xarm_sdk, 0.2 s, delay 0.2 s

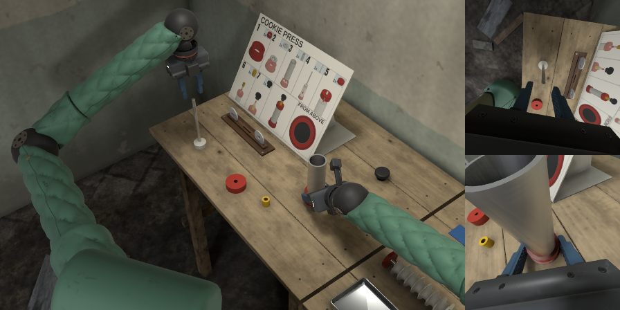R 685 357 27, 15 75 -64, 98 -19 0, 60. L 536 739 216, 0 0 -100, 100 -9 0, 38. Base. Camera 34 -368 1117, 35 63 -69, 84 -54 -7
right.set_servo_cartesian([685.2, 357.2, 26.7, -179.8, -50.1, 78.6])
right.set_gripper_position(466)
left.set_servo_cartesian([535.6, 739.0, 216.2, -180.0, 0.3, 84.8])
left.set_gripper_position(295)
base.move(0.0, 0.0, 0.0)

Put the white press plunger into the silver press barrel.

right.set_servo_cartesian([685.3, 357.4, 26.4, -179.8, -50.0, 78.6])
right.set_gripper_position(390)
left.set_servo_cartesian([534.9, 742.5, 216.4, -179.9, 0.3, 85.3])
